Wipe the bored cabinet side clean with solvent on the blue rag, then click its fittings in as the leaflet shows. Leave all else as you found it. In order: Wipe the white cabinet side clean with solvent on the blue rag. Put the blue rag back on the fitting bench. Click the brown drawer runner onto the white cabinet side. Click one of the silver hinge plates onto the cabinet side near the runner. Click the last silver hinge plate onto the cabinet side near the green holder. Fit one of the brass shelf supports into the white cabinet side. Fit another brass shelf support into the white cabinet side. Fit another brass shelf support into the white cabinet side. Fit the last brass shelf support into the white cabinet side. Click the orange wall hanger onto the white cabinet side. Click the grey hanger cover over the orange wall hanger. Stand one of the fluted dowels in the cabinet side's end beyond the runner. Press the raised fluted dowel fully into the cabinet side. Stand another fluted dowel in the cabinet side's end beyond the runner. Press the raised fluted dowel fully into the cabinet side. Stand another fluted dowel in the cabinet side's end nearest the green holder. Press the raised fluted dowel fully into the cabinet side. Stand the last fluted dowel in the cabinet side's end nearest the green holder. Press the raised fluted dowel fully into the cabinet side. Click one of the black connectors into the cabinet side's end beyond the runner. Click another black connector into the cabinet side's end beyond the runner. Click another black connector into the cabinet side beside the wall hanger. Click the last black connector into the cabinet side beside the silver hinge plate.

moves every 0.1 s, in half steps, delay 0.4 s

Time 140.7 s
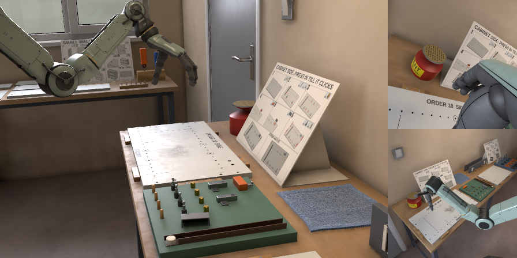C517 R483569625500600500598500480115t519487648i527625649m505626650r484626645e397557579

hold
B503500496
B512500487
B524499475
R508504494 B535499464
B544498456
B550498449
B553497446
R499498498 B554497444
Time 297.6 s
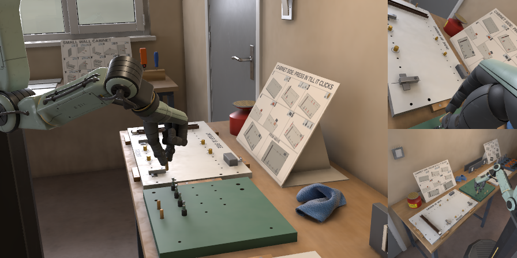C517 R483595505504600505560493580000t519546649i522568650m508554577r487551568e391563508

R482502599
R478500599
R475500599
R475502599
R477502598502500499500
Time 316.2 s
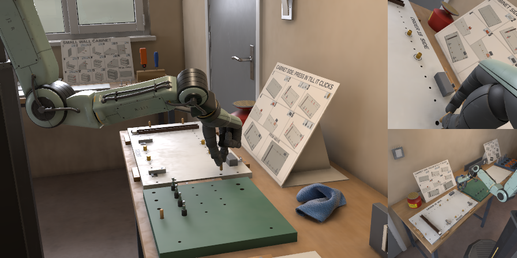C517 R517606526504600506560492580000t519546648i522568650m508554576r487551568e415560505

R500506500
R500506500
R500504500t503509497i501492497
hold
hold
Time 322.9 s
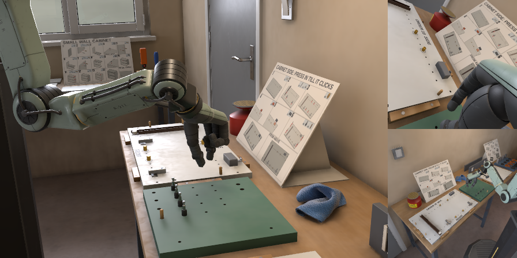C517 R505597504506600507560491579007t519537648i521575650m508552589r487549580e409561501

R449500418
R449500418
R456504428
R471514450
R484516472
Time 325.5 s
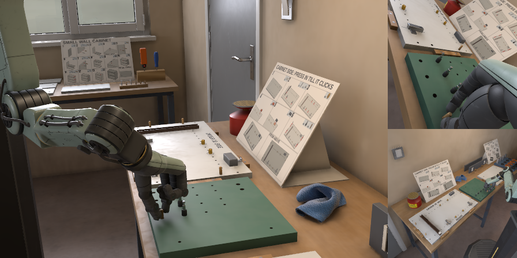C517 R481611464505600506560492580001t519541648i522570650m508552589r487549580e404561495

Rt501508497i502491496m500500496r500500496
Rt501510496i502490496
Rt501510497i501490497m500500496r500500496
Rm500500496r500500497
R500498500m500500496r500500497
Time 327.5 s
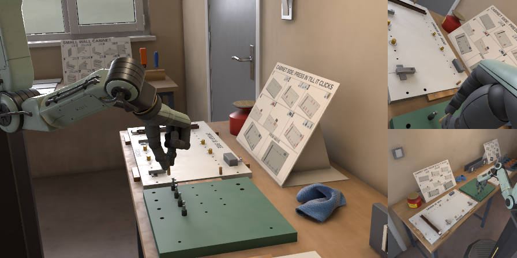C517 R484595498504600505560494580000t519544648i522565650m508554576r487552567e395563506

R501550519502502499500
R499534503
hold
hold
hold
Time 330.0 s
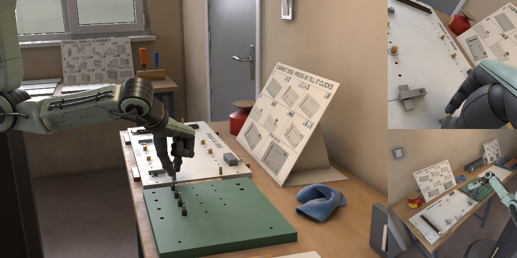C517 R486608519504600506561493579000t519542648i522568651m508554576r487552567e386562509

Rm500500504r500500505
R500500500m500500503
Rm500500503r500500502
hold
R500502500m500500502r500500501
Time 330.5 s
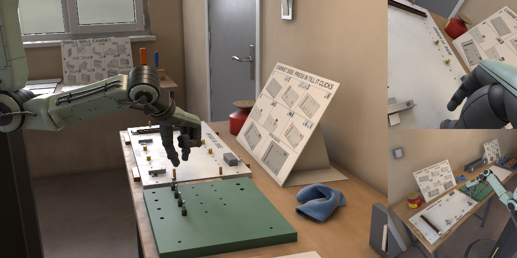C517 R490603523504600505561493579008t519537648i521575650m508553584r487548577e390563508

R497506499m500500502
R497508499
R499508498m500500501
R500508500
R500508500
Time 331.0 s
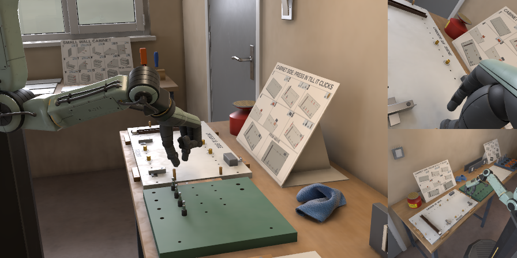C517 R490603523504600506561493579007t519538648i521575650m508553588r487548580e390563508

R498512501
R497516499
R497520499t500498501
R497524499
R497524499t500495502
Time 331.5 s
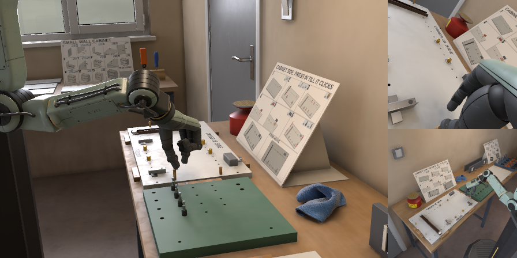C517 R490605523504600506561493579006t519539648i521575650m508553589r487548580e389563508

Rt500493502
Rt500491503
Rt499490503
Rt499489503
R499522503t499488503
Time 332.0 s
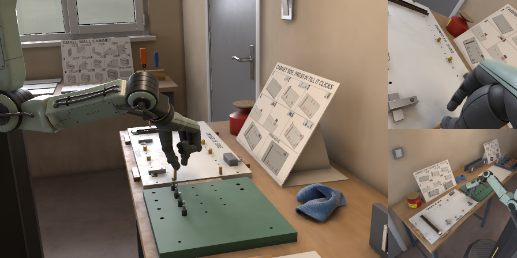C517 R489606522505600505561493579002t520543647i521575650m508553589r487548580e389562508

hold
hold
R496516501t499491501
R494516499
R496516498
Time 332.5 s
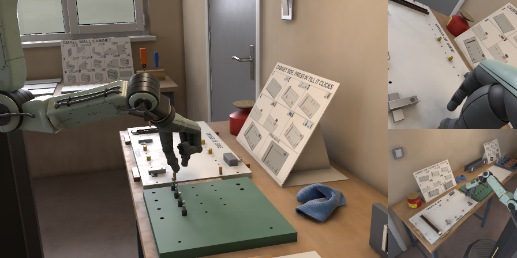C517 R490607523504600505561493579006t520538649i521575650m508553589r487548580e389563508

R499516498
hold
hold
Rt500493502
hold
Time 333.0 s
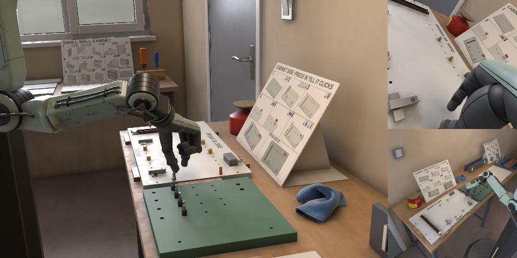C517 R489607523504600505561493579008t519537649i521575650m508553589r487548580e389563508

hold
R499504503t499494501
R502490503
R501472502
R499458496t500503500
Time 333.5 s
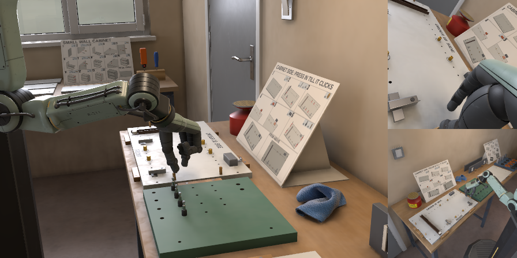C517 R490607523504600505561493579008t520537649i521575650m508553589r487548580e389563508

R493458468t501505499
R490468439t501505499
R488484421t500503499
R487496417503500501500
R490504432
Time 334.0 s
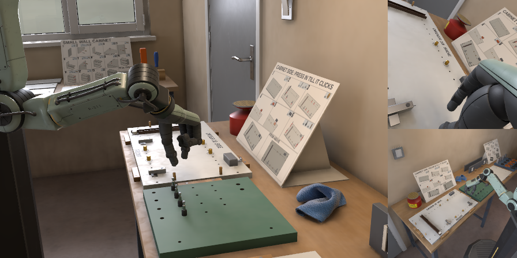C517 R489600522504600506561493579012t519533650i521575650m508553589r487548580e390563508

R493506454
R496504476
hold
R500502500
hold
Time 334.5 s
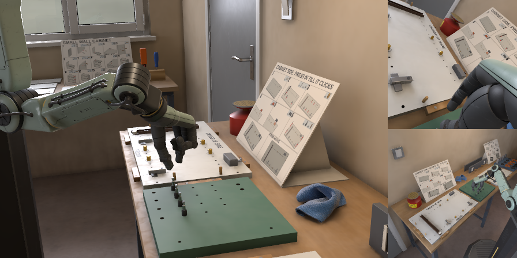C517 R487598502505600508561491579008t519537649i521575650m508553589r487548580e393563507

R500504500
R498522501
R496542501
R496548501
R498544501
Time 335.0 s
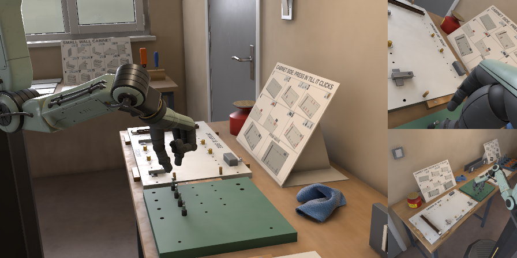C517 R486598501505600507561492579008t519537649i521575650m508553589r487548580e394563506

R500526500
hold
hold
hold
R500502500t500502500i500497500
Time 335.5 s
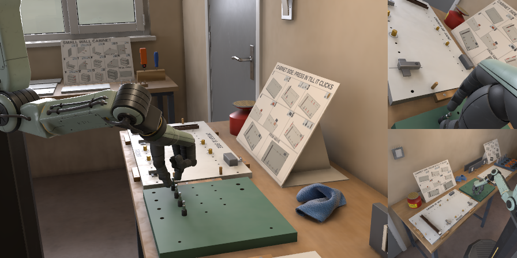C517 R486609501504600507561492579008t519537649i521575650m508553589r487548580e392563507

R500504500t500505500i500494500
Ri501494500
Rt500505500i501493500
Rt500505500i501494500
Rt500505500i501493500
Rt500501499i500497499
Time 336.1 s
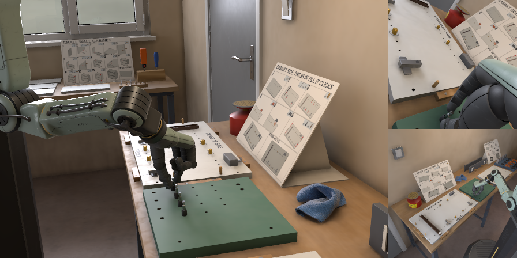C517 R486609501505600507561492579003t519540649i521571651m508553589r487548580e392563507

Rt501504498i501493497r500500499
Rt501509497i501491497m500500496r500500496
Rt501514496i501493497
Ri501494497m500500496r500500496
Rt502513496m500500496r500500497
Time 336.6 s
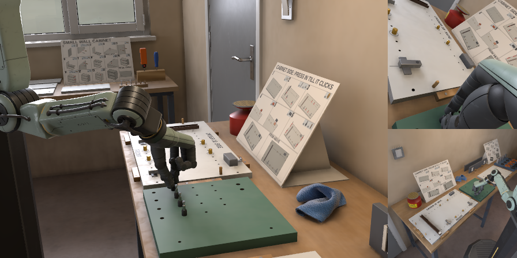C517 R486609501505600507561492579000t519542649i522564651m508553589r487548580e392563507

R500500500m500500496r500500497
R500490500m500500496r500500497
R500476500m500500496r500501497
R501454502
R501438509i501495497m500500497r500501497
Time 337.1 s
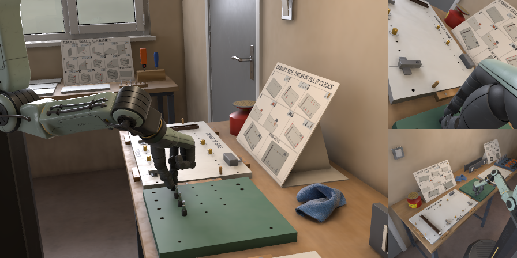C517 R486609501505600507561492579000t519542649i522562650m508553584r487549575e392563507

R506446542498502501500
R509464578498504501500m500501498r500501498
R510484597500504500500
R511496601500504500500m500501499r500502499
R511500601500504500500
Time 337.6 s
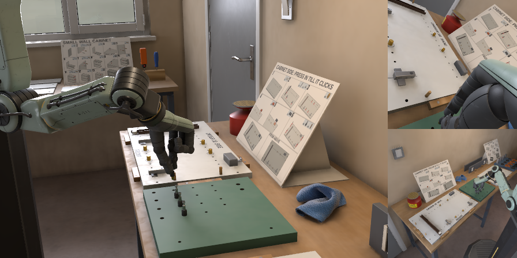C517 R486598503505600507561492579000t519542649i522562650m508553578r487550570e393563507

R511500601502506499500
R512500603502506499500
R510500604500504500500
R510500604500504500500
R512500603502504499500
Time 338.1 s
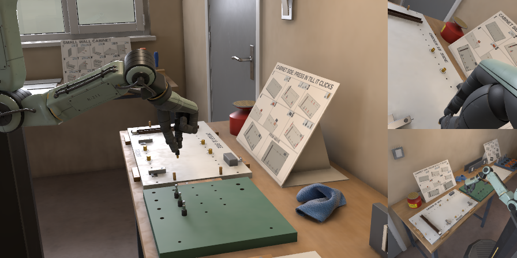C517 R489595530504600504564494576000t519542649i522562650m508554576r487552568e389563508

R512502603503504501500
R512502603503506501500
R512500603502506499500
R512500603502504499500
R512500603500504500500t503513496
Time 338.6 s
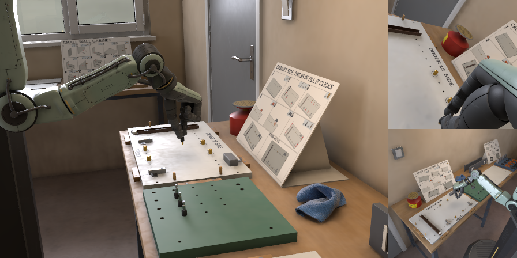C517 R491595559503600503568496573000t519542649i522562650m508554576r487552568e392563508

R512500603500504500500
R512500603500504500500
R512502603500506500500
R512500603
R512500603503504501500
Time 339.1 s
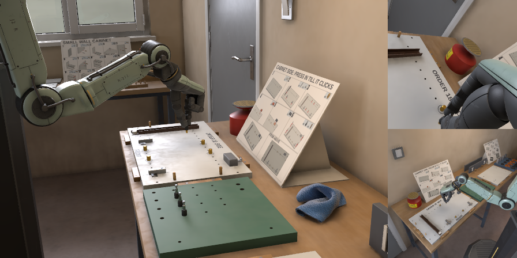C517 R494595588502600502571497570000t519542649i522562650m508554576r487552568e404562515

R512500600501506502500
R513500602500506500500
R512500603500504500500
R511500601500504500500
R512500603502506499500
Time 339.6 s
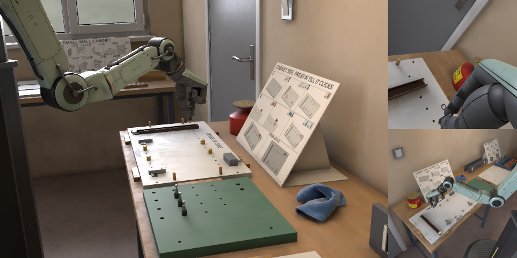C517 R497595616501600502575498566000t520542649i522562650m508554576r487552568e416557531

R512502600
R510510583500504500500
R508520565
R507528553502502499500
R504538534502502499500
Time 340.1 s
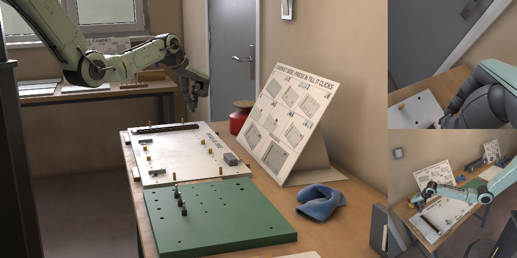C517 R500595645501600501578499563000t520542649i522562650m508554576r487552568e426546552

R501546512i501496498
R501532502
R502512499
hold
R501500497
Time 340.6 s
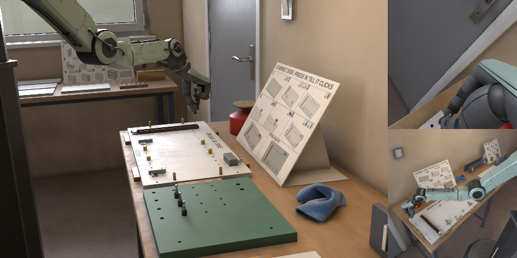C517 R501603660500600500579500561000t520542649i522562650m508554576r487552568e432533567

hold
R500506500
R498512501t503513496i500496498
R498512501
R498508501
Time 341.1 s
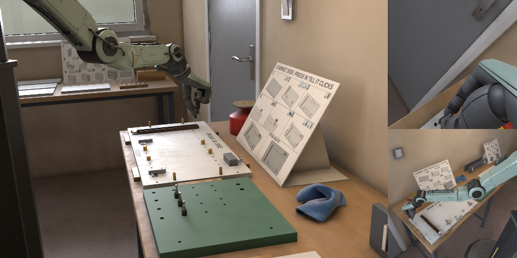C517 R501605660500600501579499561000t520542649i523562650m508554576r487552568e432532568

R500506500
R499506498
R499506498
hold
hold
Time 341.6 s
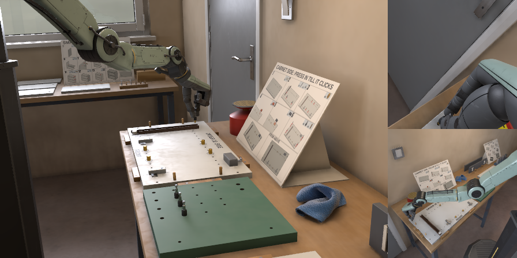C517 R501608661500600501579499561000t520542649i522562650m508554576r487552568e433531569

hold
R499512498
R499520498
R498526497
R496532493
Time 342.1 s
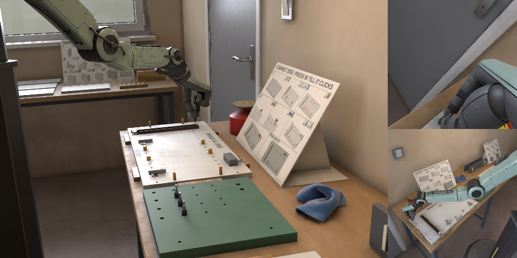C517 R501608661500600501579499561000t520542649i522562650m508554576r487552568e433531569

R496536493
R496542491t501512497i502492496
R496540491
R497530492
R498514494
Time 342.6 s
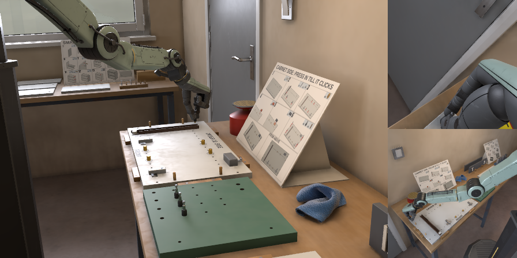C517 R501610661501600502579498561000t520542648i522562650m508554576r487552568e433530570

R501500497
R502498499
R499498498
hold
Rt501512497i500496498
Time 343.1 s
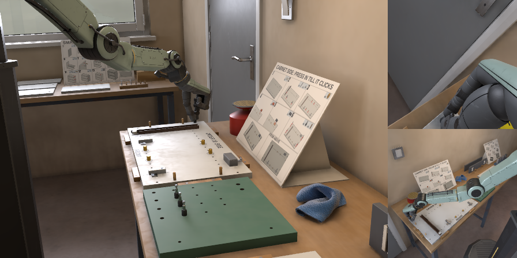C517 R501611661500600501579499561000t520541649i523561650m508554576r487552568e433530570

Ri500494497
Rt500509497i500496498
R502498499t500503499i500499500
R502496499t501500500i500501500
Ri501501500
Rt500499500i501501500
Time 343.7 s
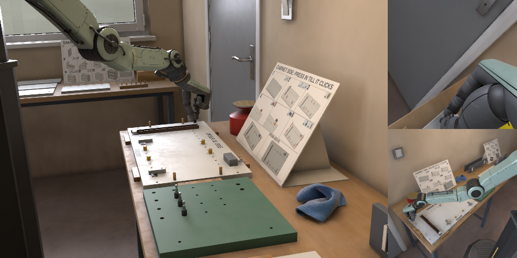C517 R501611661500600501579499561000t519541649i523560650m508554576r487552568e433531569

R499496498i500502501
R499490498t500498499i499505501
R499470498t500495499i498513502m500499504r500498504
R500450493t500493499i497521500m500500507r500497507
R498452475t500496500i497517499m500500507r500497508
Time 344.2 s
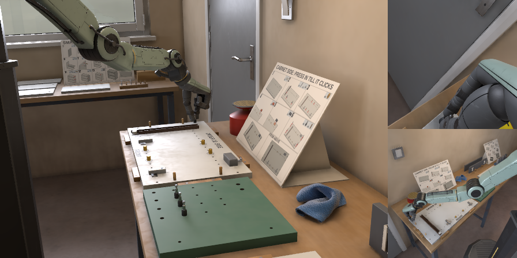C517 R501611661500600501579499561000t520538650i524560650m508554576r487552568e433530569

R496464455t500499500i499506498m500500507r500499507
R496470445t500502500i500499499m500500503r500500505
R494480427500500500500t500503500i500497500m500500503r500500503
R490494407t500503500m499500502
R491502397t500503500
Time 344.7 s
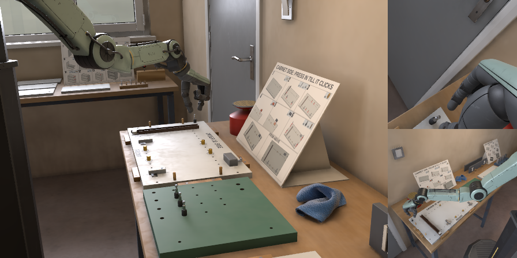C517 R501601657501600501579499561015t519532649i521578650m508554583r487549575e431535565

R491502395500500500500t500503500m500500502
R490502393m500499502
R492502392
R492502392500500500500
R492504392
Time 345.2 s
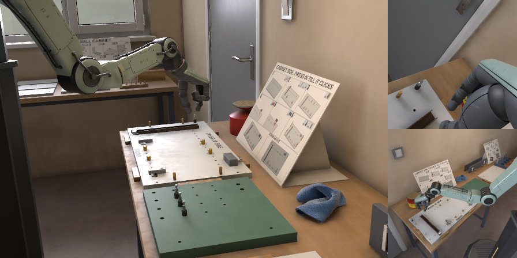C517 R499597633502600502579498561009t520536649i521575650m508553587r487548579e423549547

R491504390
R492502392497500499500
R490502393499500498500
R490502393
R492502392
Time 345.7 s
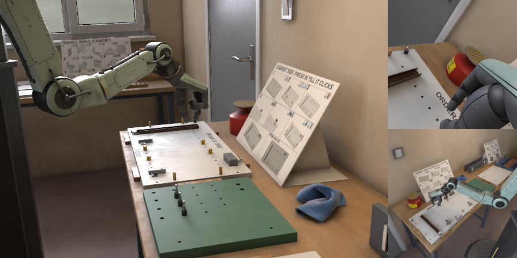C517 R497597603502600503579496561007t520538649i521575650m508553589r487548579e412559526

R492502392
R492502392500500500500
R492502392
R490502393
R491502395
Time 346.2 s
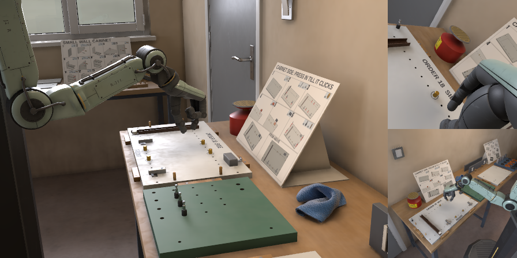C517 R495597573504600503579495561007t520538649i521575650m508553589r487548579e399562512

R492504392499500498500
R492504392
R492502392
R492502392498502501500
R492502392500502500500
